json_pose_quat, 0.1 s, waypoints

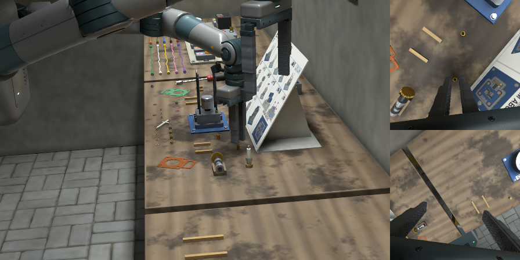R 732 -406 348, 0 1 -100, -64 -77 0, 128. L 717 40 38, -1 0 -100, 70 72 0, 18. Base. Camera 515 -1672 734, 4 93 -36, 100 -7 -6
{"right": {"position": [0.732, -0.406, 0.348], "rotation": [0.003, -0.940, 0.342, 0.001], "gripper": 0.128}, "left": {"position": [0.717, 0.040, 0.038], "rotation": [0.004, -0.377, -0.926, 0.000], "gripper": 0.018}, "base": [0.000, 0.000, 0.000]}

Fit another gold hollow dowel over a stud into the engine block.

{"right": {"rotation": [0.001, -0.941, 0.338, 0.001]}, "left": {"position": [0.717, 0.039, 0.026], "rotation": [0.001, -0.381, -0.925, 0.000]}}
